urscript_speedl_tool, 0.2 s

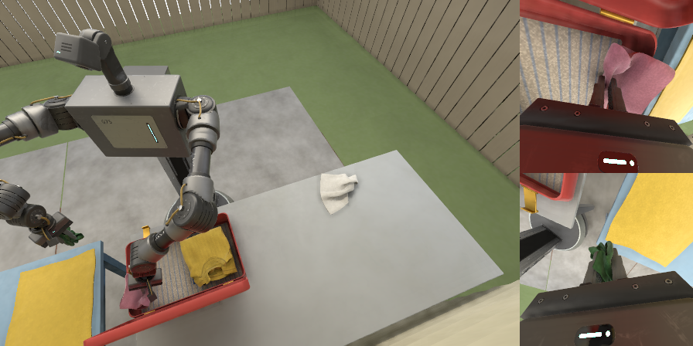R -744 913 346, 0 100 0, -53 0 -85, 17. L -472 1065 197, -29 94 -19, -90 -33 -27, 8. Base. Camera 1146, -2 82 57, 100 3 0

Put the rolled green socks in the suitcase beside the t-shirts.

speedl(in_tool([0.000, 0.000, 0.000, 0.00, 0.00, 0.00]), a=5) # right
rq_move(219) # right
speedl(in_tool([-0.007, -0.069, 0.028, -0.04, 0.02, 0.00]), a=5) # left
rq_move(243) # left
set_base([0.000, 0.000, 0.00])
